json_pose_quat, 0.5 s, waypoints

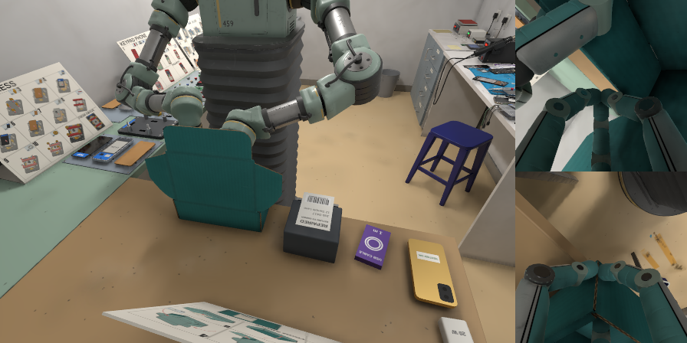R 405 -58 28, 4 0 -100, -34 94 -1, 5, tips 0 -12 142, 3 2 142, -13 7 144. L 506 -62 95, 17 -75 -64, 11 66 -74, 0, tips 0 7 147, 6 -4 148, -7 -4 147. Base. Camera 984 330 555, -75 -26 -61, -29 95 -4
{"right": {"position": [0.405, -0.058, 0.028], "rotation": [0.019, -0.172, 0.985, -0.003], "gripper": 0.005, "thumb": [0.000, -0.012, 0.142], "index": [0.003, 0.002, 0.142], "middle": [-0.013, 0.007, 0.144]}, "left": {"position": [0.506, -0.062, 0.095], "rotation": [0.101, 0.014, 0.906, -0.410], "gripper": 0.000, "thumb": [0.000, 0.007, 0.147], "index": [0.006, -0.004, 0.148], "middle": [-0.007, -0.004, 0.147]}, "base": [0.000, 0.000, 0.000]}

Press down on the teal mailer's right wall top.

{"right": {"rotation": [0.019, -0.173, 0.985, -0.003], "gripper": 0.000, "thumb": [0.001, -0.007, 0.140], "index": [-0.009, -0.001, 0.135], "middle": [-0.003, 0.005, 0.140]}, "left": {"position": [0.506, -0.062, 0.072], "rotation": [0.102, 0.013, 0.906, -0.410], "gripper": 0.019, "thumb": [0.000, -0.014, 0.132], "index": [-0.022, 0.011, 0.124], "middle": [0.021, 0.012, 0.124]}}
